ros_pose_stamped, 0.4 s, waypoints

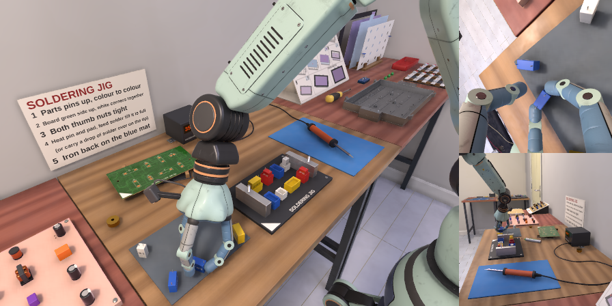R 316 317 850, -14 45 -88, 27 -84 -47, 29, tips 0 -21 146, 20 11 147, -20 11 147. Base. Camera 81 491 1269, 55 -62 -56, -76 -65 -2
pose: {position: {x: 0.3159, y: 0.3169, z: 0.8501}, orientation: {x: -0.959, y: -0.149, z: 0.038, w: 0.239}}
gripper: {position: 0.0285}
thumb: {thumb_x: 0.0000, thumb_y: -0.0213, thumb_z: 0.1465}
index: {index_x: 0.0200, index_y: 0.0109, index_z: 0.1472}
middle: {middle_x: -0.0198, middle_y: 0.0110, middle_z: 0.1473}
base: {forward: 0.0000, left: 0.0000, turn_left: 0.000}

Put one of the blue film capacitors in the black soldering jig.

pose: {position: {x: 0.3158, y: 0.3156, z: 0.8705}, orientation: {x: -0.959, y: -0.145, z: 0.033, w: 0.241}}
gripper: {position: 0.0253}
thumb: {thumb_x: 0.0000, thumb_y: -0.0213, thumb_z: 0.1457}
index: {index_x: 0.0170, index_y: 0.0109, index_z: 0.1462}
middle: {middle_x: -0.0168, middle_y: 0.0110, middle_z: 0.1463}
base: {forward: -0.0002, left: 0.0000, turn_left: 0.000}
